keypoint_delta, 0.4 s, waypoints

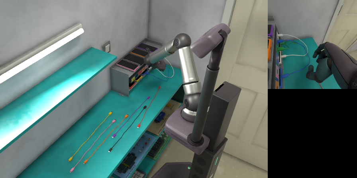R 198 1194 1682, -11 88 46, 95 -4 32, 14, tips 17 26 106, 17 67 108, 7 43 74, -10 40 66, -21 39 60. Base. Camera 2165, 1 64 77, 100 -1 0

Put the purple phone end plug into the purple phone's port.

R410576381551496524562498484t500500500i500500500m500500500r500500499l500500499 B500500500
